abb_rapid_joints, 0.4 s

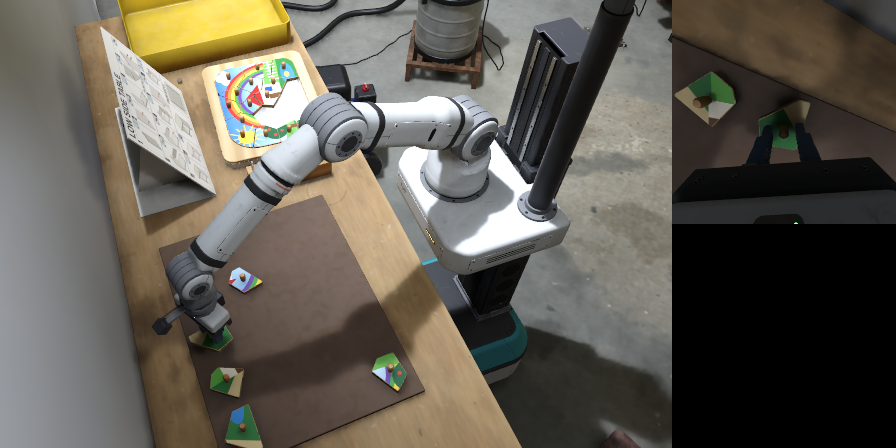R joints -15 55 72 0 53 -16, 706 173 899, 0 0 -100, 51 -86 0, 30. Torso joints 543. Base. Camera 652 827 2078, -20 -56 -80, -94 34 -1
MoveAbsJ [-15.0,54.8,71.7,0.0,53.4,-15.5], vmax, fine, tool0;
g_MoveTo 30.3;
Set_torso [542.6];
Set_base [0.0,0.0,0.0];

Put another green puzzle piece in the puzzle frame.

g_MoveTo 0.3;
